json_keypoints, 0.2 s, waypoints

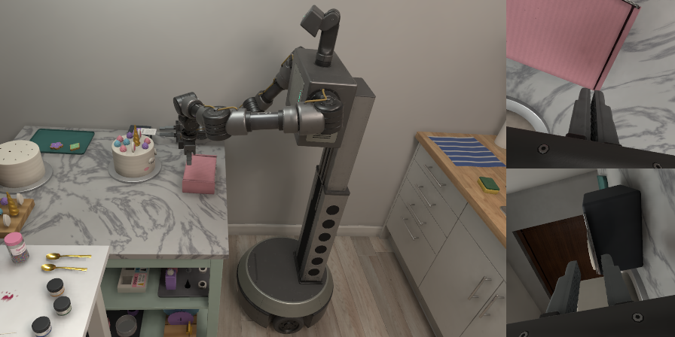R 725 -353 898, 99 13 0, 0 0 -100, 26. L 555 22 979, 0 0 -100, -14 99 0, 3. Base. Camera 454 1387 1953, -11 -80 -59, -99 6 10
{"right": {"points": [606.4, -368.6, 897.2, 725.3, -353.5, 920.7, 725.5, -353.5, 874.5]}, "left": {"points": [555.2, 22.4, 1099.0, 553.5, 33.8, 979.0, 556.7, 10.6, 979.0]}, "base": [0.0, 0.0, 0.000]}

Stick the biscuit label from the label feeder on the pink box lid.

{"right": {"points": [627.0, -366.6, 895.6, 746.0, -351.5, 917.4, 746.2, -351.5, 875.2]}, "left": {"points": [555.6, 23.1, 1098.5, 553.8, 35.9, 978.5, 557.5, 9.5, 978.6]}}
